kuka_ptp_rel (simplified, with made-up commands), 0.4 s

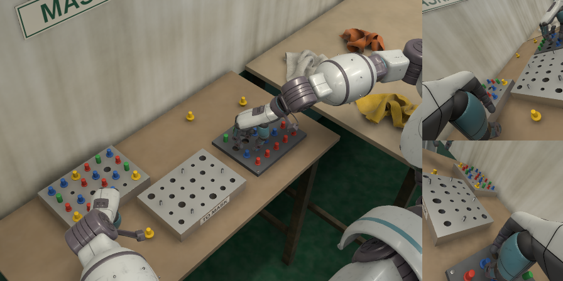R joints 123 35 -86 117 61 -63 47, 688 72 880, 4 4 -100, 75 66 6, 10, tips 21 36 153, 23 79 155, 8 54 93. L joints 77 101 -43 105 125 -41 -36, 649 566 944, 20 -12 -97, -84 49 -23, 11, tips 21 -36 153, 23 -80 155, 9 -54 93. Torso joints 285. Base. Camera -91 840 2031, 54 -43 -72, -61 -79 1

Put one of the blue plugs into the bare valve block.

R: PTP_REL {A1 -1.34, A2 0.04, A3 -0.88, A4 -0.07, A5 -1.93, A6 0.92, A7 0.39}
R: GRIP(10.5)
L: PTP_REL {A1 0.07, A2 0.08, A3 -0.06, A4 -0.05, A5 0.17, A6 -0.04, A7 -0.16}
L: GRIP(10.6)
